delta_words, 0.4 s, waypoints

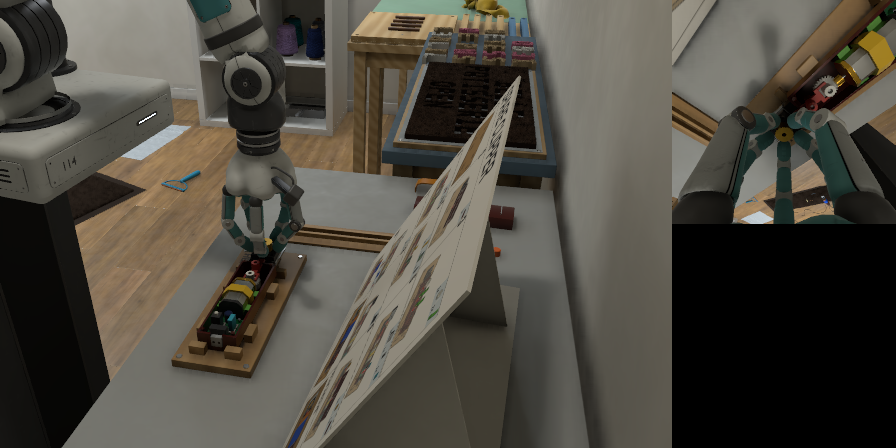R -107 507 839, 0 100 0, -93 0 38, 26, tips 0 -21 146, 20 -6 147, 13 17 147, -12 17 147, -20 -6 146. Base. Camera 1364, 0 50 87, 100 0 0

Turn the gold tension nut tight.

R right 0 cw 19 close 22t500508500i495502500m495494500r505494500l507503500
